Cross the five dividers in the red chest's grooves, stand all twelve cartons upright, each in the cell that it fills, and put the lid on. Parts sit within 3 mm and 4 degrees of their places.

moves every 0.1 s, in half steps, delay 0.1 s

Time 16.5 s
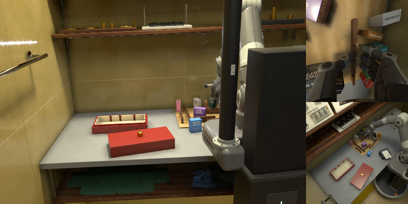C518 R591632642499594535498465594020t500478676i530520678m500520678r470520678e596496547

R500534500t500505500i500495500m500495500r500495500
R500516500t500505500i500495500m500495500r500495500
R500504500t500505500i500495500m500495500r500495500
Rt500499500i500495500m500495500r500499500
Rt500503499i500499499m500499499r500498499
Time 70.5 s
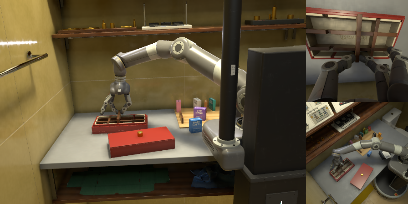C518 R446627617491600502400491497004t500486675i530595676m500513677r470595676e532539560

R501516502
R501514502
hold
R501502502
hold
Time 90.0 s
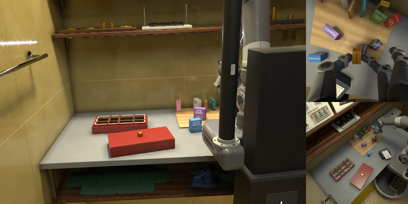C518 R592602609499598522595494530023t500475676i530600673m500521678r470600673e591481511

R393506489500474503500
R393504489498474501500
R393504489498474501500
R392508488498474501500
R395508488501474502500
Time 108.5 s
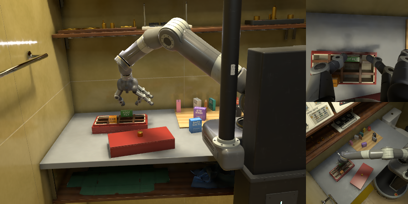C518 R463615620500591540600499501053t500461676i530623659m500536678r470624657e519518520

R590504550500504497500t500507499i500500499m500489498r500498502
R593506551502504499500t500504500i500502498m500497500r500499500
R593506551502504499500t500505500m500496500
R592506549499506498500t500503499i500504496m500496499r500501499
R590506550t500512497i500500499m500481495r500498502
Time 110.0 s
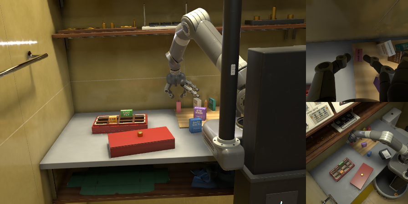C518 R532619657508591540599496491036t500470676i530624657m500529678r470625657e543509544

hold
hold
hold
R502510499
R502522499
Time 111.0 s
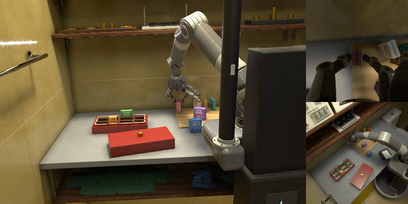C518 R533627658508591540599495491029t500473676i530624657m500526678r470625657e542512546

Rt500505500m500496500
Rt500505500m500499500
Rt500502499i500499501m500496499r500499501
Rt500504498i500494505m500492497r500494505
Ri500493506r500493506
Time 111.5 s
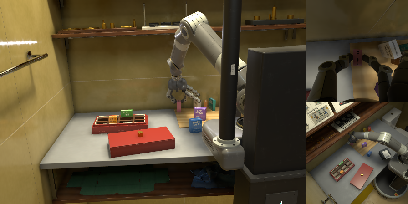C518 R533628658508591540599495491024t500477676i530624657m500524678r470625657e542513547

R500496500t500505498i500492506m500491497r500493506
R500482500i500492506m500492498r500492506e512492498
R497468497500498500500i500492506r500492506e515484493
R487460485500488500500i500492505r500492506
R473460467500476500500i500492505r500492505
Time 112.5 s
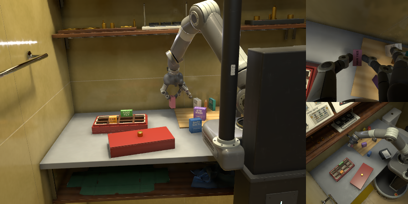C518 R521616645495591540597495524023t500477676i530601673m500522678r470605671e551501538

R458492452500462500500i500499501r500496502
R458492452498464501500
R458492452498464501500
R458490452498462501500
R456490453498462501500
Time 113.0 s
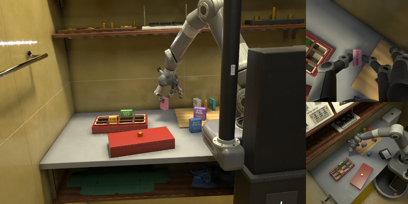C518 R509614632481591536582495556023t500477676i530600674m500522678r470601673e559495534

R458492452498462501500
R458492452500464500500
R458492452500464500500
R456494453498462501500
R458498454498462501500
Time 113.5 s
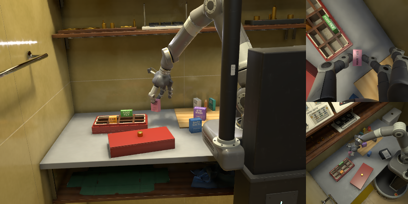C518 R497612618470591528557494582023t500477676i530600674m500522678r470601674e564492533

R456500453498462501500
R455502451498462501500
R456502453500464500500
R459502453500464500500
R459504453498464501500
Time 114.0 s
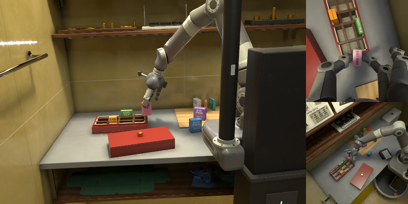C518 R485612605462591515525494597023t500477676i530600674m500522678r470601674e567493535

R462504459498466501500
R468504467498472501500
R477506475500482500500
R489510486500490500500
hold
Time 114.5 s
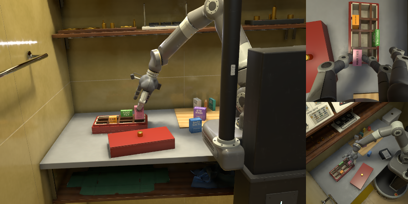C518 R476614596460591505500495600023t500477676i530600674m500522678r470601674e566495538

R500502500
hold
hold
R500510500500500503500
R501520502
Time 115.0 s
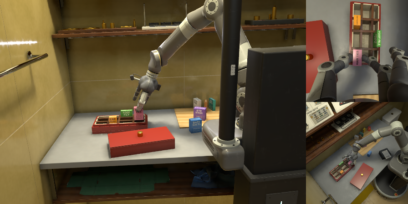C518 R475615595459591504499495600023t500477676i530600674m500522678r470601674e565495539

R501528502
R500532500
R500532500
R501530502
R500524500
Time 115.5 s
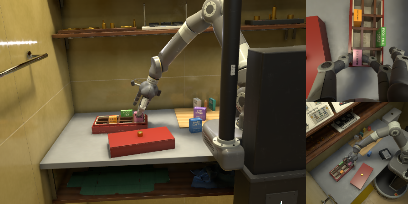C518 R475623596458591504499495600023t500477676i530600674m500522678r470601674e564498543

R500516500
R502508499
hold
R500500500
hold
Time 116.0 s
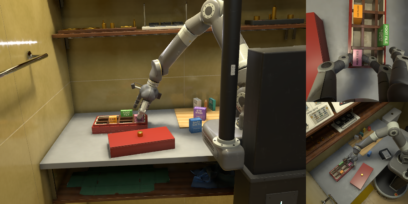C518 R476626595458591504499495600023t500477676i530600674m500522678r470601674e564500545

Rt500504499m500494498
Rt500501500m500498500
R502502499t500499500m500501500
Rt500498500m500502500
Rt500496500m500503500
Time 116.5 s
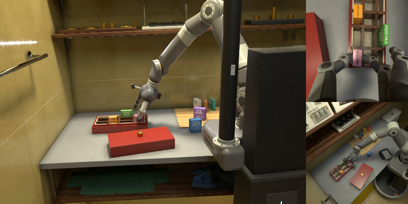C518 R476626595458591504499495600025t500476676i530600674m500524678r470601674e564500545

Rm500503500
Rt500497500i500502499r500502499
R500496500t500498500i500513492r500512493
R500480500i500518489r500516490
R504462502500498500500t500497500i500518488m500502500r500516489
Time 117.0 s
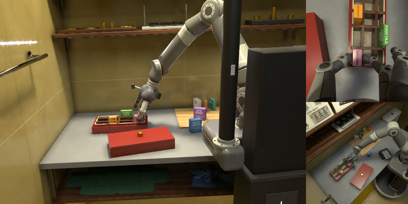C518 R476625595458591504499495600032t500472676i530606670m500527678r470607670e564499545

R519446508500490497500i500513490r500513490
R538444515501482492500i500508494r500509493
R555460523503474487500i500505496r500506495
R564480525501468486500
R567496528503466485500i500501499r500501499
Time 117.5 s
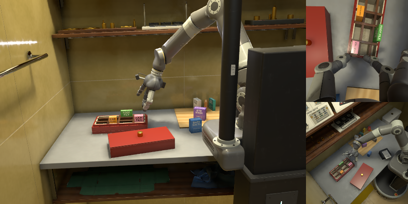C518 R485614599464593500483494598036t500469676i530624657m500529678r470623658e569495541

R567502528503466485500
R564504525505468483500
R563504526506468485500i500502498
R560504526506466485500
R560504529507466487500
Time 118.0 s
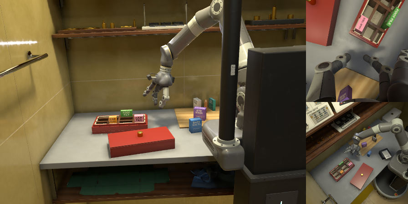C518 R503614606478597495452494588036t500469676i530622659m500529678r470624657e573496544

R557504529510468487500
R555504530510468487500
R554502531510468487500
R551504534511468488500
R550504536512468490500
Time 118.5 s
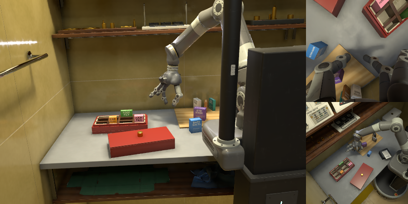C518 R519615614491600498427495568036t500469676i530622659m500529678r470624657e576497546

R550504536512468490500
R547504539514468491500
R547504542514468491500
R547504545515468493500
R546504547513466494500
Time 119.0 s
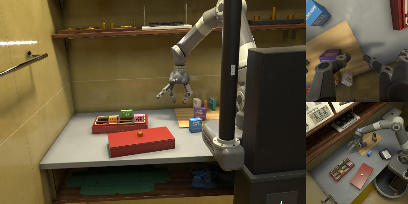C518 R533616625498600509409495541036t500469676i530622659m500529678r470624657e579497547

R548504549515466496500
R546504550516468497500
R546504553516468497500
R544504557516468497500
R545504559517468499500
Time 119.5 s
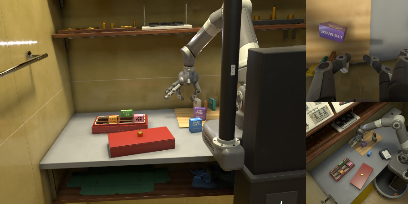C518 R545618639497598522401495510036t500469676i530622659m500529678r470624657e585498549

R548504559516468500500
R549504560516468500500
R548504562517468502500
R543504556514472504500
R539502548511476504500
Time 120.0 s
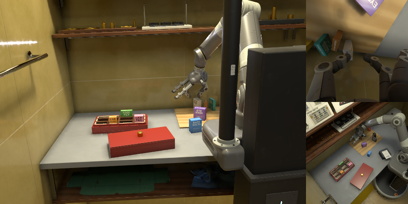C518 R558619656488594533403496478036t500469676i530622659m500529678r470624657e596501554

R528502534510482502500
R516502523507490502500
R508500509504496502500
hold
R500500500500500500500
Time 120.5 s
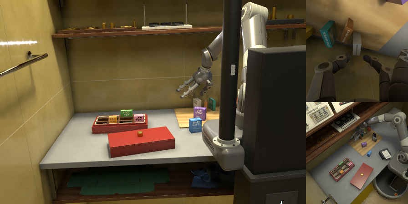C518 R564619663482591537406495466036t500469676i530622659m500529678r470624657e606505558

R500500500
hold
hold
hold
R500512500
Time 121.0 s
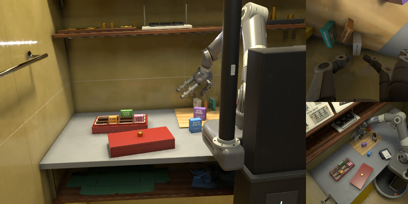C518 R564619663482591537406495466036t500469676i530622659m500529678r470624657e606505558

R500524500
R500532500
R499532498t500505500m500495500
R499528498
R500518500t500506500m500495500
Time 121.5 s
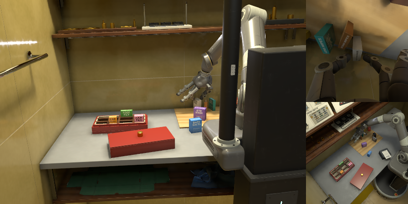C518 R564626663482591537406495467033t500471676i530622659m500527678r470624657e606508560

R500508500t500505500m500495500
R500502500t500505500m500495500
Rt500501500m500498500
Rt500503499i500502498m500495498r500499501
Rt500505498i500498502m500492497r500493506
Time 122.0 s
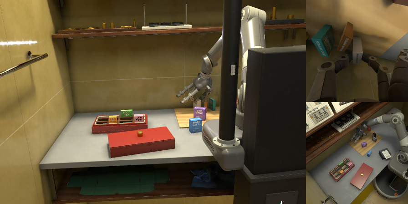C518 R564628663482591537406495467024t500475676i530622659m500523679r470624657e605509562

Ri500494505
R500498500t500506498i500493506m500492497r500492506
R500488497504498499500i500494505r500492506
R501478492511500501500i500496503r500492506
R500474484520500502500i500497502m500492498r500492505
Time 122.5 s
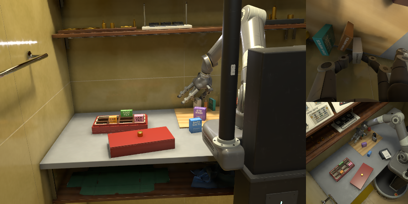C518 R564626663482590539406496466022t500476676i530614666m500522678r470614665e605508561

R498474478526500500500i500498501r500492505
R481464474523494499500
R462454469516490500500r500493504
R438456462507484496500
R415466456503478495500
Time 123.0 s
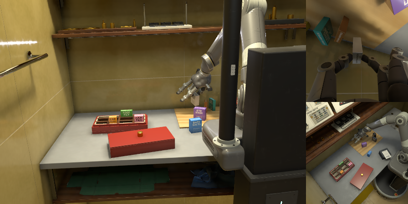C518 R558616656480582554408503461023t500476676i530606671m500522678r470604672e600498549

R403476450501474494500
R403482450499474496500
R403482450499474496500
R401484452499474496500
R401482452501474494500
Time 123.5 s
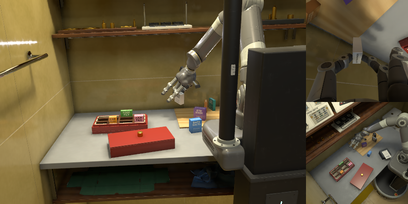C518 R531610643471583548420508440023t500476676i530606672m500522678r470601673e594493543

R403482450501474494500
R401482449499474496500
R403484450499474496500
R402484453499474496500
R401482452499474496500
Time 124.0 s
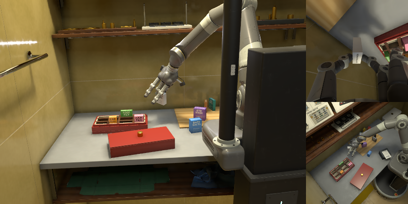C518 R504605629465584541438511423023t500476676i530606672m500522678r470601673e587493542

R401482449499474496500
R401482449501474494500
R401482452502474496500
R401484452500474497500
R404488452499474496500
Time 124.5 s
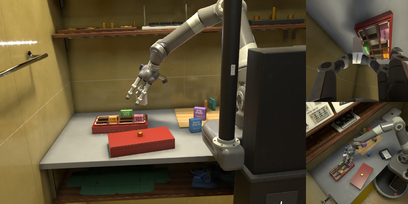C518 R476601616460586532459514410023t500476676i530606672m500522678r470601673e579496546

R401492452499474496500
R397496453496474495500
R398498457492474496500
R399498458487474497500
R399500461485474497500
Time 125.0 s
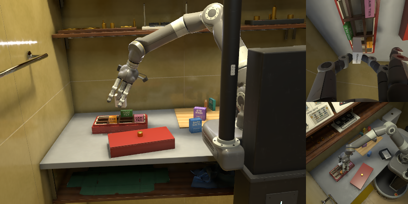C518 R448599603458589517484511402023t500476676i530606672m500522678r470601673e566505554

R396510464480472498500
R401524467479474499500
R434548479484482500500
R467562488494492502500
R490556498500498503500
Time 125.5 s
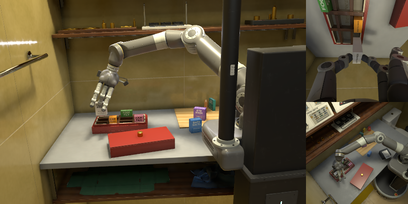C518 R425607594460591494505495400023t500476676i530606672m500522678r470601673e545527563

R498540501
R501520502
hold
hold
hold
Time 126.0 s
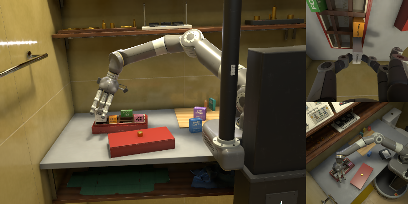C518 R424614594459591494505496400023t500476676i530606672m500522678r470601673e544532565

R500508500499500498500
R501518502499502496500
R501526502
R500530500500500497500
R500532500
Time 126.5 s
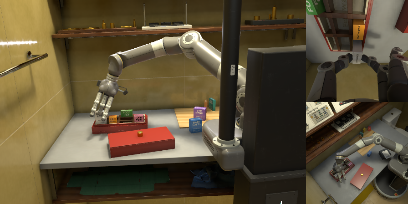C518 R424619594461592494504495400023t500476676i530606672m500522678r470601673e542533565

R500532500
R502528499
R503518500
R501508502
hold
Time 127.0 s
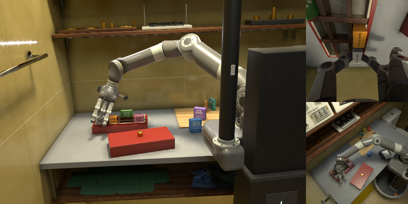C518 R424626594461592493505495400023t500476676i530606672m500522678r470601673e541537566

hold
hold
Rt500503499i500503498m500496499
R500500500t500499500i500501500m500499500
Rt500498500m500501500
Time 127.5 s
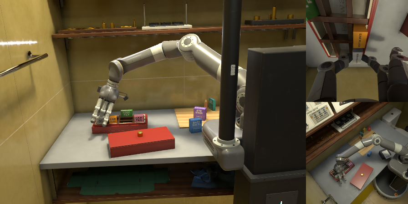C518 R424626594461592494505495400023t500476676i530606672m500522678r470601673e541537566

Rt500497500m500503500
Rt500496500i500499500m500504500
Ri500501499m500504500r500502499
Ri500507495r500510494
R500498500i500513491r500516490
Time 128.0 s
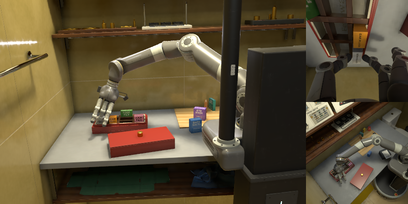C518 R424626594461592494505495400032t500472676i530606671m500526679r470602673e541537566

R500480500i500515489r500516489
R506460501500502500500t500501500i500513489m500498500r500515488
R525444508500508500500t500505499i500507494m500493498r500508493
R551444518500516500500t500503500i500504496m500497500r500506495
R577460531500524500500t500505499i500501500m500492498r500501500
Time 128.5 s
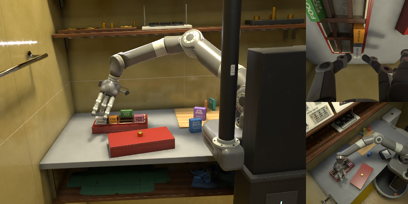C518 R428617596461592495500495400028t500473676i530623658m500524678r470622659e544532565

R594484537498530501500t500501500i500501499m500501500r500502499
R601498539498534501500t500499500i500501499
R601502539500534500500
R601504539499534498500t500499500
R600504540499534498500
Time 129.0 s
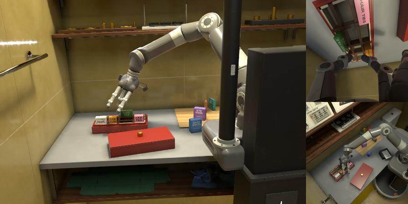C518 R454614606460591507471495405026t500474676i530624657m500523678r470624657e563515563

R600504540500534500500
R600504537500532500500
R600504537499532498500
R600506540499534498500
R598506541502534499500
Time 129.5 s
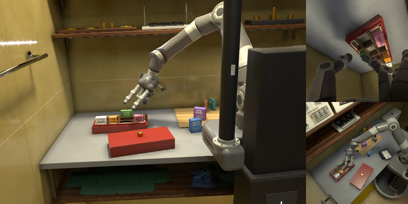C518 R482615616464591519442494419027t500474676i530625657m500524678r470624657e577504556

R600504540502534499500
R598502538499534498500
R598504538499534498500
R598506538500532500500
R598504538502532499500
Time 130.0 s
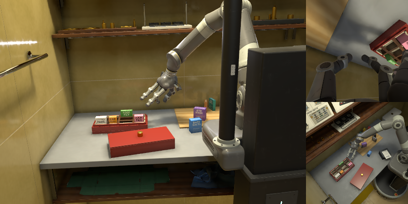C518 R509616627472591530419494442027t500474676i530625657m500524678r470624657e584497549

R600504540502534499500
R597504540500534500500
R598504541500534500500
R600504540499534498500
R598504538500534497500
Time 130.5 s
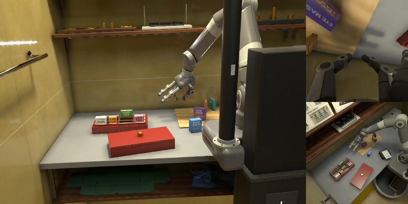C518 R537618638482591537405494470027t500474676i530625657m500524678r470624657e589495545

R600504540502534499500
R598504541502534499500
R597506540500534500500
R586504536500530500500
R572502529502524499500
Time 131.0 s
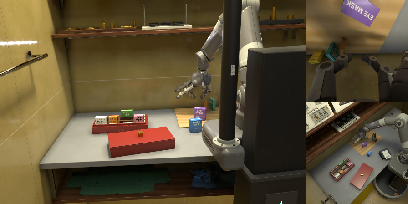C518 R564619649495591540400494502027t500474676i530625657m500524678r470624657e592495546

R553500521502518499500
R534502513502512499500
R516502507499506498500
hold
hold
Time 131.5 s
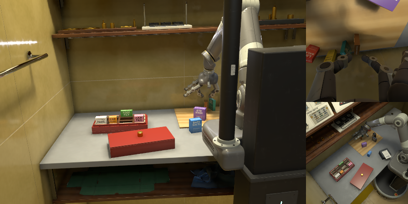C518 R575619653501591541401494515027t500474676i530625657m500524678r470624657e593496548

hold
R499510498
R499522498503500500500
R498532501
R500532500t500504500m500497500
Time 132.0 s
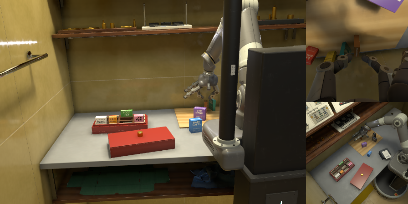C518 R575622653501591542401494514027t500474676i530625657m500524678r470624657e592497549

R502528499m500496500
R499518498t500504500
R498508501t500504500m500496500
Rt500504500m500496500
Rt500504500
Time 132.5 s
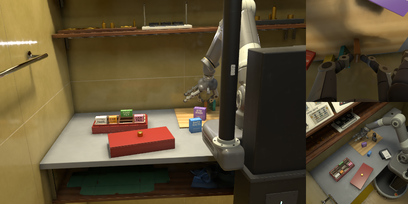C518 R575628653501591542401494514018t500479676i530625657m500519678r470624657e591499552

Rt500499500m500501500
Rt500502499i500498502m500496499r500499501
Rt500504498i500494505m500493497r500495504
R502496499i500493506r500492507
R502482499i500492506m500494498r500492507
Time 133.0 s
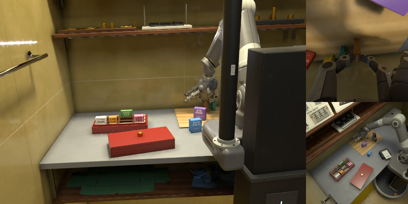C518 R575628653501591542401494514015t500480675i530621660m500517677r470621660e591499552

R496466498500502500500t500504499i500492506r500492506
R481452490506508501500i500492506
R462448479510512500500i500492505r500495503
R450458471513518500500i500492505r500494504e455472451
R445474470515522503500i500492505r500494504e453480458
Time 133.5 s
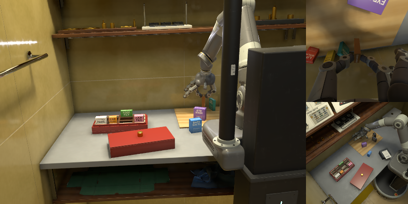C518 R569617650504589546402493521014t500480675i530609668m500517677r470611668e587494545

R442484470515524503500i500493504r500494504e448486462
R437488467515524503500i500494504e448492468
R431490466514526504500
R428490469509528505500
R422490468507530505500
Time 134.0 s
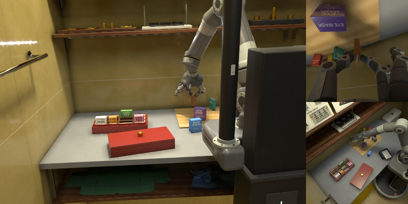C518 R552613642512582556410485541014t500480675i530601674m500518677r470605672e574491535

R417488467502532506500
R412488468501534507500
R411488470501534507500
R409486468499534506500
R409486468499534506500
